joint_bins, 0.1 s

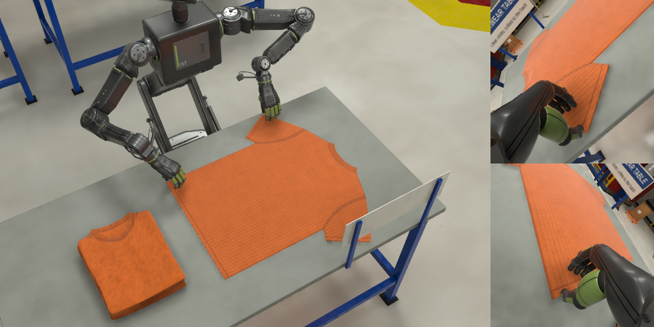R joints 33 55 -24 98 77 -72 -24, 495 -303 40, 1 0 -100, 71 71 0, 36, tips 15 22 124, 21 72 125, 4 72 125, -12 73 122, -28 75 109. L joints 84 68 -106 141 -145 66 -104, 367 202 31, 0 0 -100, -98 18 0, 35, tips 15 -22 124, 21 -72 125, 4 -72 125, -12 -72 122, -28 -75 109. Torso joints 353. Base. Camera 1794 -709 1721, -56 31 -77, 50 86 -1

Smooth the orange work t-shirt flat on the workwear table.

126 128 128 128 127 129 128 95 128 128 128 128 128 128 128 128 128 128 128 128 128 128 128 126 128 127 127 126 127 129 93 128 128 128 128 128 128 128 128 128 128 128 128 128 128 128 128 128 128 128
